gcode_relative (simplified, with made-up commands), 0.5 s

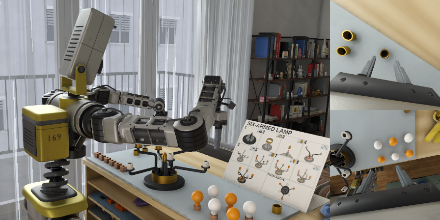R 390 -350 267, 0 0 -100, 3 -100 0, 60. L 605 201 101, 15 5 -99, 33 -94 0, 50. Base. Camera -500 -1215 613, 61 77 -18, 79 -62 3

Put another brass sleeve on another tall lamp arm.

T2 G91 G1 X7.5 Y4.5 Z-30.6 A0.1 B-0.3 C-0.4 S50.1
